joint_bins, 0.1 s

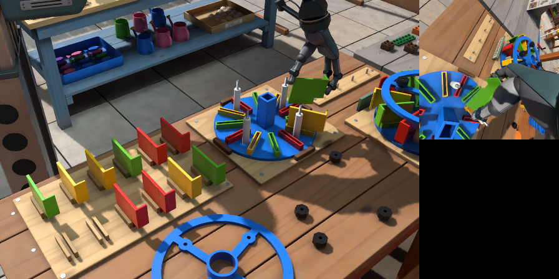R joints 33 63 64 35 -38, 609 -365 117, -38 -20 -90, 92 -1 -39, 86, tips 15 -2 125, 21 100 125, 4 98 125. Torso joints 724. Base. Camera 128 -1149 680, 22 74 -64, 96 -29 0

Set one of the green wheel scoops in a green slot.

128 130 127 127 128 188 128 128 128 128 128 128 128 128 128 128 128 128 128
